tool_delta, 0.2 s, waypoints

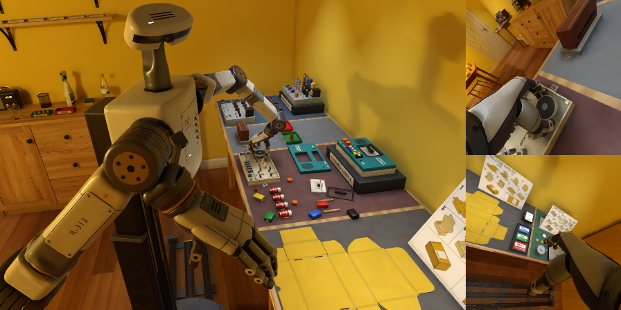R -24 400 378, 0 100 0, 99 0 -15, 96, tips 15 -12 123, 21 106 124, 4 106 125, -13 107 122, -28 104 102. L 97 851 1567, 0 100 2, 93 0 -37, 54, tips 15 -11 124, 24 -80 126, 6 -79 125, -10 -43 56, -22 -42 51. Base. Camera 891, -2 48 88, 100 5 0

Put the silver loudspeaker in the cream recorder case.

R500500500 L500500497500500500509t500504500i500494499m500495500r500502503l501502503 B500500500
